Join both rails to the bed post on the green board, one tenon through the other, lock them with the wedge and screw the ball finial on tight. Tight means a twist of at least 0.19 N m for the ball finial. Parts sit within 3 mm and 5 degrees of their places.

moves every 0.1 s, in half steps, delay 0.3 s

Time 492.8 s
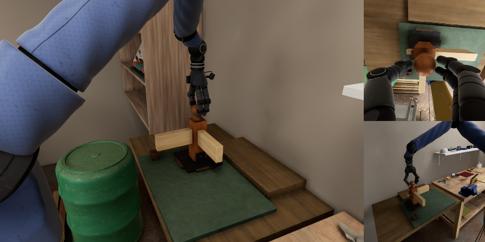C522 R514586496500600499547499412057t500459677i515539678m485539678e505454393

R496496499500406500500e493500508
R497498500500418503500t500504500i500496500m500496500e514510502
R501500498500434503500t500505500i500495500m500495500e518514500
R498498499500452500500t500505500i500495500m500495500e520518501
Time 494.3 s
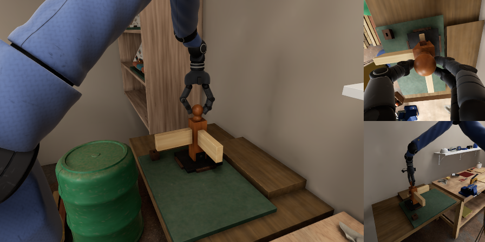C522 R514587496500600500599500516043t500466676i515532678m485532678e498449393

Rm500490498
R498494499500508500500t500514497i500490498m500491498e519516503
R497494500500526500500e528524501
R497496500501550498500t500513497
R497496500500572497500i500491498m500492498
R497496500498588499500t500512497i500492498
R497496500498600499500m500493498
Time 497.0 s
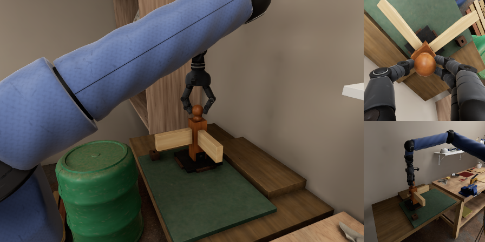C522 R515587496500600500406500535044t500466676i515532678m485533678e530485389

R494496500500586497500m500490498e492490506
R494496500500586497500t500512497i500491498
R496496499500586500500t500507499i500495499m500494499e497500503
R494496500500586500500t500501500i500499500m500499500
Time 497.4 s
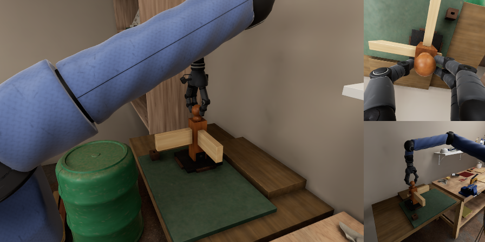C522 R515587496500600500460500591044t500466676i515532678m485532678e531487390

R494496500501578498500t500499500i500501500m500501500
R494496500500564500500t500498500i500503500m500502500
R496498499500536500500t500497500i500504500m500503500
R496498499500496500500t500496500i500506500m500505500e496500507
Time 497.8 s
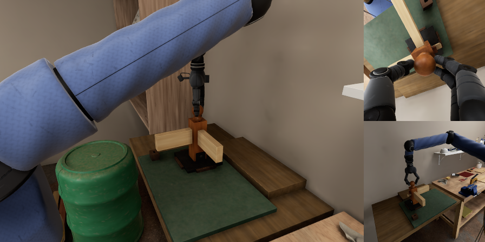C522 R514587496500600499523501597045t500465677i515532678m485533678e530486390

R497498500500462500500t500496500e492488503
R497496500500434500500t500498500
R498498499500418500500m500501500
R497496500500408500500e490482502
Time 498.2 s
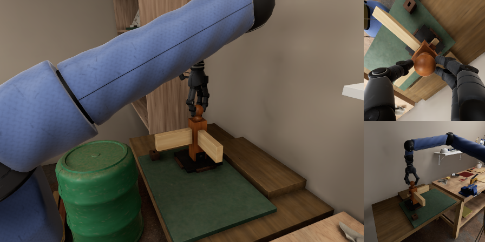C522 R514587496500600500547500588052t500462677i515536678m485537678e531488390

R498498499499404502500
R497498500499404502500e485476503
R497498500500404500500
R497496500500402500500
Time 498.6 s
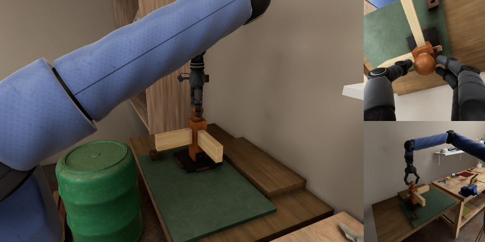C522 R514586496500600500491500600057t500460677i515539678m485539678e529484390

R499496502499400502500e482474503
R499496502500400503500
R497496500502398501500e479472503
R497498500500398500500
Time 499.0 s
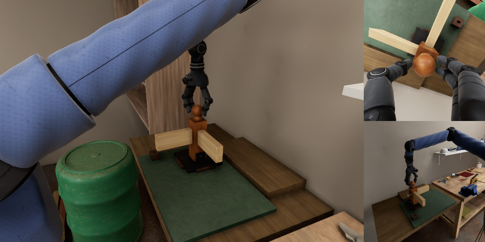C522 R515587496501600499427501568057t500460677i515539678m485539678e526478390

R497498500500400500500
R496496502499400502500e476472506
R497498500499400502500
R496496499502398501500e471468507
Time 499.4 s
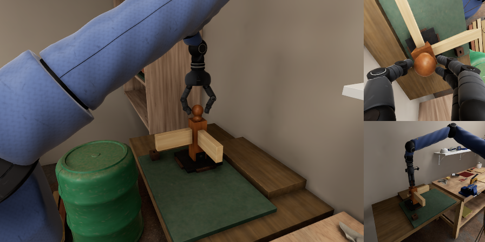C522 R515587496500600499400500499057t500460677i515539678m485539678e521471390

R496498499502396501500
R497494500502394501500
R497496500499394502500e464470511
R496498499499394502500
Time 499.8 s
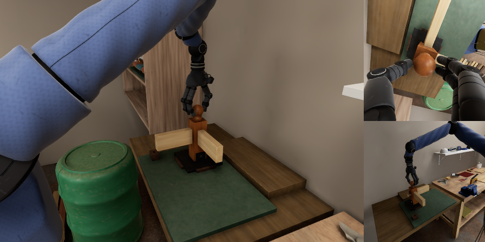C522 R515587496500600499429499430057t500460677i515539678m485539678e515464391

R494498500502394501500
R496498499502394501500e461472509
R498496499502394501500
R496496499499394502500
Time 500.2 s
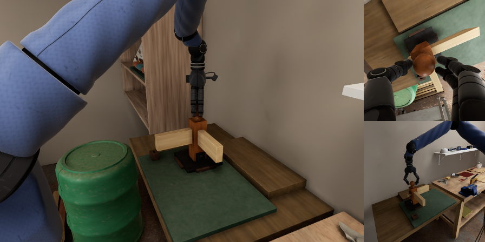C522 R514586496500600499501499400057t500460677i515539678m485539678e507456392

R496496499499394502500
R496498499500400503500e475488510
R498498499502410501500e511508499
R498498499502424501500t500506500i500495500m500495500e536524494
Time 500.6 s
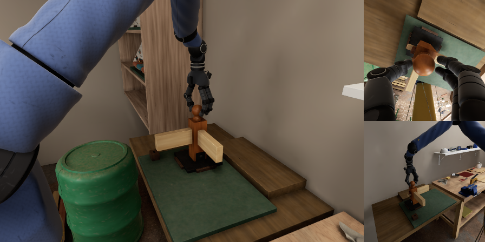C522 R514586496500600499572499431057t500460677i515539678m485539678e498449394

R498498499500440500500e538528496
R497498500500460500500t500506500i500494500m500494500e528524501
R494496500500482500500t500501500i500499500m500499500
Rt500506498i500497499m500497499
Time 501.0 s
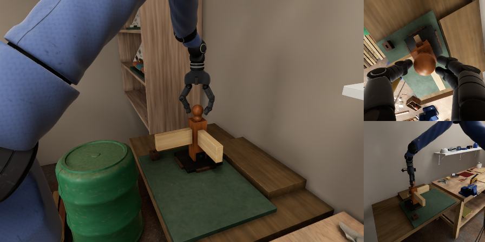C522 R514586496500600500600500492055t500461677i515539678m485538678e498448394

Rt500513496i500492498m500493498
R498498499t500517495i500487497m500488497
Rt500517495i500486496m500488497
R498496499500502500500t500517495i500486496m500488497
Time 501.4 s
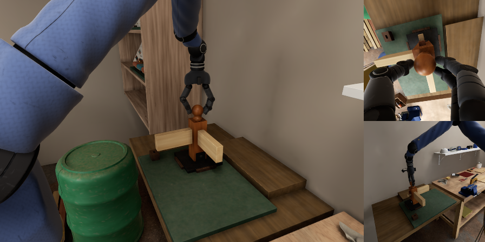C522 R514586496500600500599500511047t500464677i515535678m485534678e501450393

R497496500500516500500i500487497e520522504
R497496500498536499500t500516496i500488497m500489498
R497496500500560500500m500490498
R497496500501578498500
R499498502500592497500
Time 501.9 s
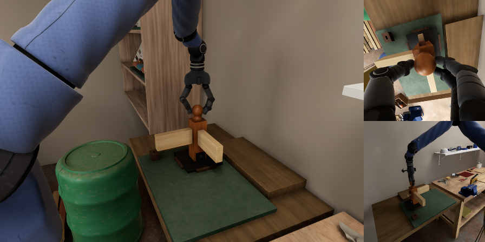C522 R514587496500600500600500506043t500466676i515533678m485532677e502452392

R499498502500602497500t500515496i500489497
R499496502500604497500m500491498
R499498502500604497500t500514497i500490498m500492498
R500498500500602497500
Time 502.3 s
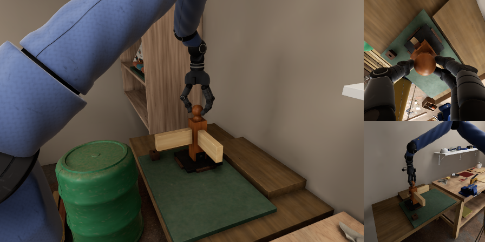C522 R514587496500600500588500453044t500466676i515533678m485531678e509457391

R500496500500602497500e527538505
R500498500500602497500
R498498499498602499500t500513497i500491498m500493498e522536505
R498498499498602499500
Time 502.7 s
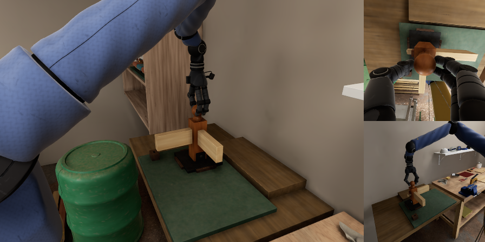C522 R514587496500600500538500408044t500466676i515533678m485531678e517466390

R498498499500602497500t500512497i500492498
R500498497500602497500m500494498
R498498496498600499500e516532506
R497498497498598499500
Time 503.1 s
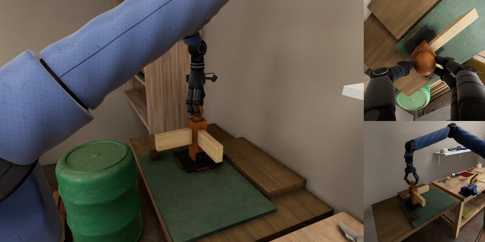C522 R514587497500600500455500411044t500466677i515533678m485531678e523473390

R496498499498596499500m500492498
R494496498501596498500e515530505
R495496496501598498500
R494496498498598499500
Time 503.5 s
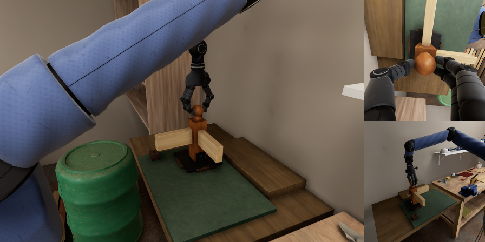C522 R515587496500600500409500458044t500466677i515533678m485532678e527480390

R494496498498592499500e508528509
R494496498498588499500e503514505
R494496498501586498500e500508506
R493496499500586497500e498502506
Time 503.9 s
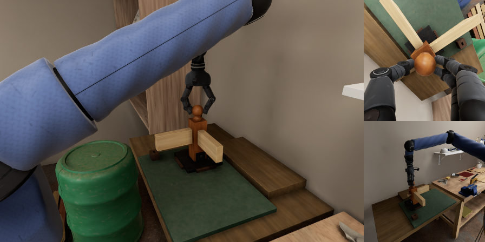C522 R515587496500600500407500538044t500466677i515533678m485532677e530486390

R493496499498586499500e492492506
R493496499500590500500t500512497i500491498e496500507
R493496499501594498500t500511497
R493496499501592498500t500505499i500496499m500496499e498502506
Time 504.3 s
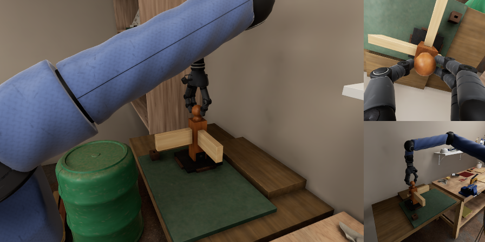C522 R515587496500600500450500587044t500466677i515533678m485532677e531487390

R494498500498588499500t500499500i500501500m500501500
R493496502498574499500t500498500i500502500m500502500
R493496502500554500500t500497500i500503500m500503500
R497498500500520500500t500496500i500504500m500503500
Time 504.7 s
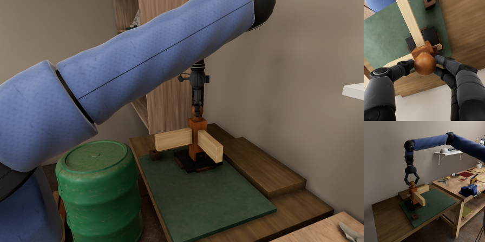C522 R515587496500600500516500599044t500466677i515533678m485533677e531487389

R497500500500482500500t500495500i500504500m500504500
R496498499500448500500t500497500m500503500
R496496499500426500500e492484501
R497496500500414500500
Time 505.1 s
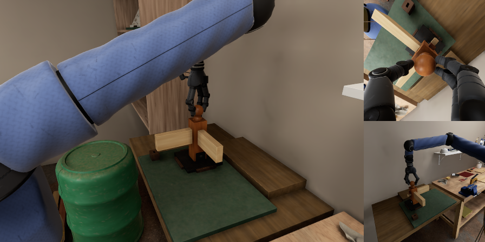C522 R514587496500600499553501585051t500463677i515536678m485536678e532489390

R497498500500408500500
R497498500499404502500e487478502
R500498500499404502500
R499496502502404501500
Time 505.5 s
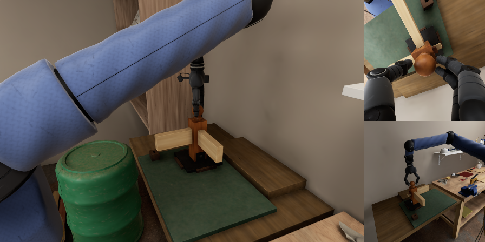C522 R514587496500600499506501600056t500460677i515538678m485539678e530486390

R497498500502402501500e484474500
R498498499500400500500
R497494500500400500500
R496496502499400502500
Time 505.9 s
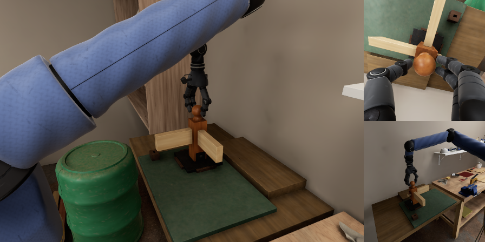C522 R515587496500600499446501584057t500460677i515539678m485539678e528481389

R497498500499400502500e475472508
R497498500500400500500
R497496500502398501500
R497496500500398500500e475472508
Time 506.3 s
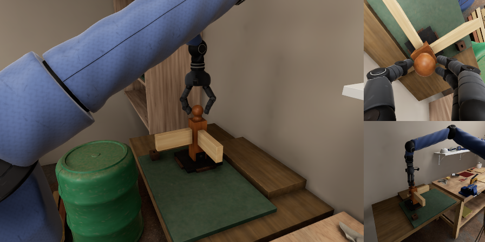C522 R515587496500600499401500515057t500460677i515539678m485539678e524474390

R497498500500398500500
R494498500500396503500e468468510
R496498502500396503500
R497496500500394500500
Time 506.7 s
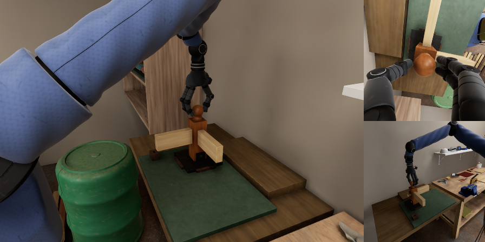C522 R515587496500600499418500442057t500460677i515539678m485539678e518467390

R496496499502394501500
R496496499500394503500e464470508
R497496497499396502500
R496496499500396500500
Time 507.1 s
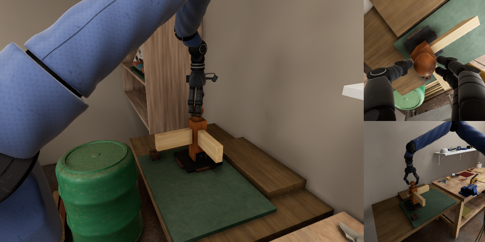C522 R515587496500600499484499401057t500460677i515539678m485539678e510459392

R496498499502394501500
R497496500500394503500
R497498497500404503500e488496508
R496496499502416501500t500503500i500498500m500498500e523518498
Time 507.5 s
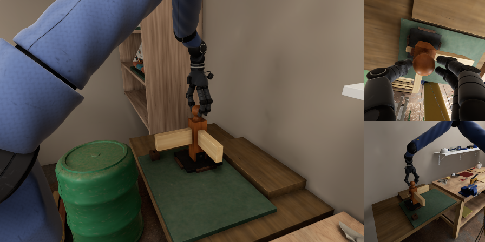C522 R514587496500600499559499419057t500460677i515539678m485539678e501451393

R498498499500432500500t500505500i500495500m500496500e539530494
R497498500500448500500t500505500e535530499
R494498500500470500500t500505500i500495500m500496500
R494498500500488500500t500500499i500496500m500496500
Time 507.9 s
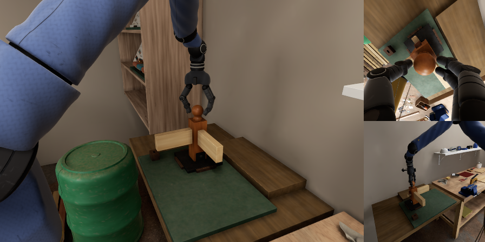C522 R514587496500600500598500479056t500460677i515538678m485539678e499449393

Rt500499500m500496501
Rt500508498i500495499m500497499
Rt500517496i500489497m500491498
Rt500524493i500482495m500485496
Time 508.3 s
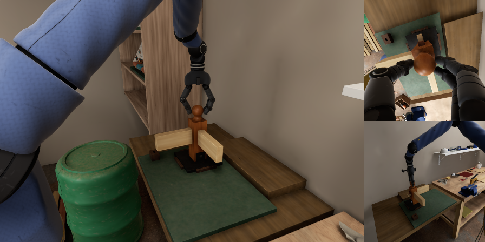C522 R514587496500600500600500505047t500464677i515534678m485534678e503452392

Rt500520494i500484496m500487497
R497498500m500488497
Rt500516496i500486497m500490498
Rt500515496i500487497m500491498
Rt500514496i500488497m500492498
hold
R497498500500508500500t500518495i500485496m500489497e516518503
R497498500500524500500t500523493i500481495m500484496e528528501
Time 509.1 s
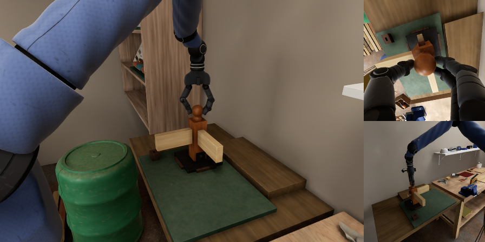C522 R514587496500600500600500505043t500466676i515533678m485531678e503452393

R497498500498544499500t500524492i500480494
R497498500500566497500
R496498502500584497500
R497498500501596498500
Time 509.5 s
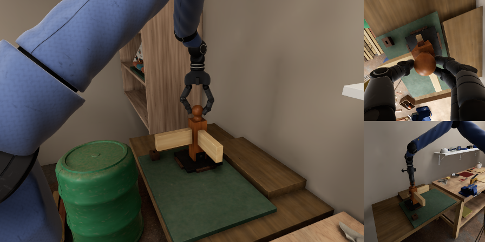C522 R514587496500600500600500492043t500467676i515532678m485531677e506454392

R497498500500602497500
R497498500500604497500
R499498502500602497500
R497498500498602499500
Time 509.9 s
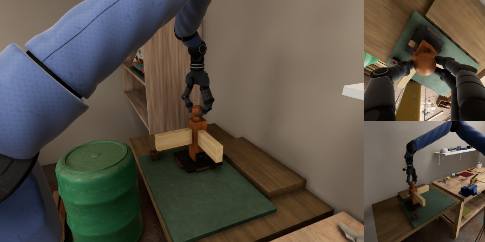C522 R514587496500600500575500434042t500467676i515532678m485531678e513460391

R498498499498602499500e522536508
R498498499500600497500
R498498499500600497500
R498498499498602499500
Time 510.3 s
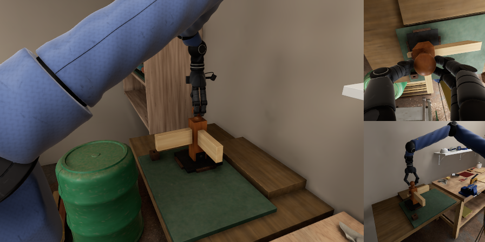C522 R514587496499600500507500400042t500467676i515532678m485531678e520469390

R497498497498602499500e515534510
R497498497498602499500
R495498496498600499500
R495498496498598499500e511530509
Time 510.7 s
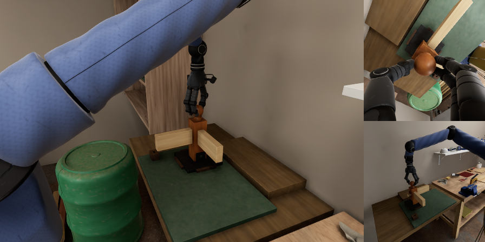C522 R515587497500600500436500423042t500467676i515532678m485531678e525476389

R495498496498598499500
R495496496498598499500
R495496496498596499500
R493498496498592499500e501512508
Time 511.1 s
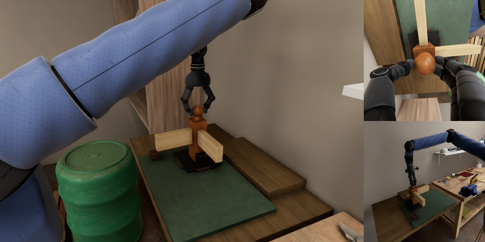C522 R515587496500600500401500487042t500467676i515532678m485531678e529482389

R493498496498582499500e483474504
R493496496500566500500e475458505
R493496496500548500500e478464505
R493496496500538500500e479470506
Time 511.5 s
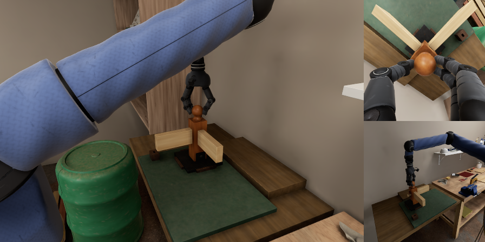C522 R515587496500600500416500555042t500467676i515532678m485531677e531487390

R493496496500534500500e481476507
R493498496498532499500e482480508
R491498498498532499500e487488510
R491496498500534500500e495500509
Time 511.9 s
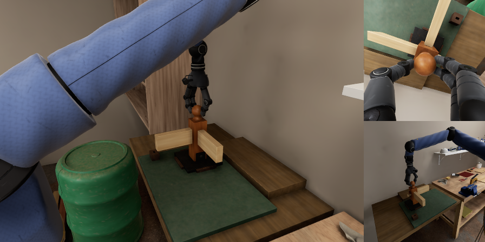C522 R515587496500600500442500581042t500467676i515532678m485531678e526478389

R491496498500534500500e503510505
R491498498500532500500e500508506
R491498498500532500500e491494508
R491496498500534500500e489492509
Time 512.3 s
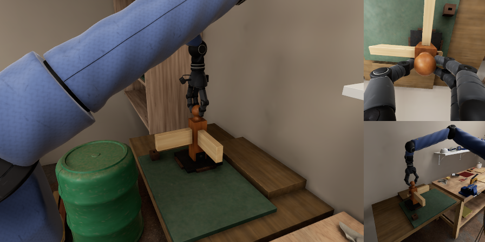C522 R515587496500600500464500593042t500467676i515532678m485531678e524475389

R493498499499534502500e495500509
R493498499499534502500
R493496499500534500500
R493498499498530499500
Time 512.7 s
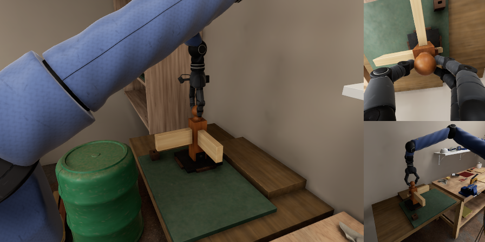C522 R515587496501600500489500599042t500467676i515532678m485531678e524473389

R493498499498522499500e498506509
R492496501500516500500
R497498500500494500500
hold
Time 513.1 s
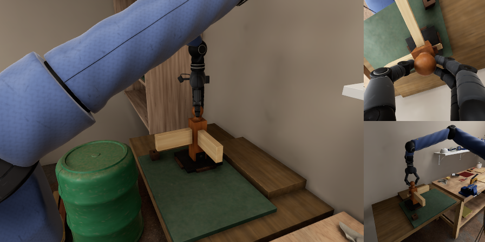C522 R515587496500600500511500599042t500467676i515532678m485532678e525475389

hold
hold
hold
Rt500512497i500491498m500491498
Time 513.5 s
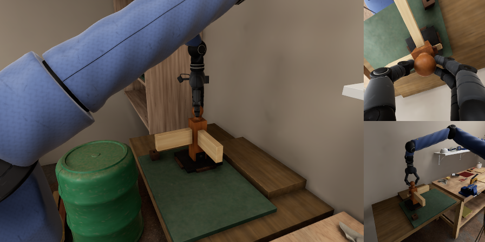C522 R514587496501600500511500599042t500467676i515532678m485532678e524475389

Rt500501500i500499500m500499500
Rt500499500i500501500m500501500
Rt500498500i500503500m500503500
Rt500497500i500504500m500504500
Rt500492500i500508500m500508500
Rt500489500i500511500m500510500
hold
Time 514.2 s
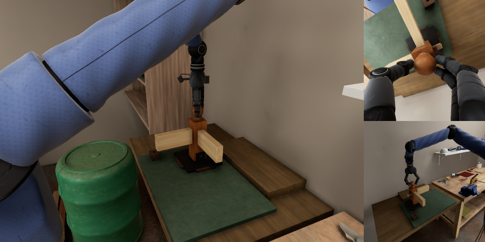C522 R515587496500600500511500599047t500464677i515534678m485534678e524475389

Ri500505500m500505500
hold
hold
Rm500501500
